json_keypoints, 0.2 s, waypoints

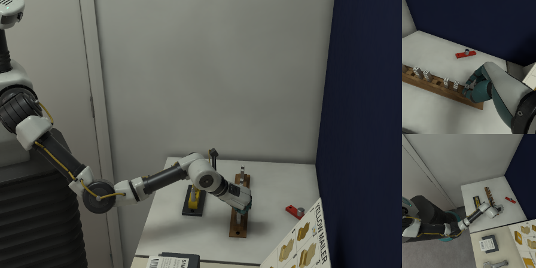R 602 -464 72, 23 33 -92, 82 -57 0, 2, tips 16 34 124, 16 60 125, 6 43 74, -10 40 66, -21 39 60. Base. Camera -86 -1623 1081, 38 79 -48, 90 -44 -1
{"arm": {"points": [574.6, -502.8, 181.5, 593.1, -457.2, 71.5, 611.4, -469.8, 71.6], "thumb": [15.6, 34.4, 124.2], "index": [15.9, 60.0, 125.4], "middle": [6.4, 43.3, 73.8], "ring": [-9.9, 40.1, 65.9], "little": [-21.3, 38.9, 59.6]}, "base": [0.0, 0.0, 0.000]}

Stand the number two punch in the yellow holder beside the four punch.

{"arm": {"points": [574.3, -502.6, 191.4, 593.7, -457.6, 81.4, 610.3, -469.0, 81.5], "thumb": [14.6, 36.8, 124.1], "index": [15.9, 56.8, 125.3], "middle": [6.2, 43.5, 73.8], "ring": [-9.9, 40.1, 65.7], "little": [-20.6, 39.0, 59.1]}}
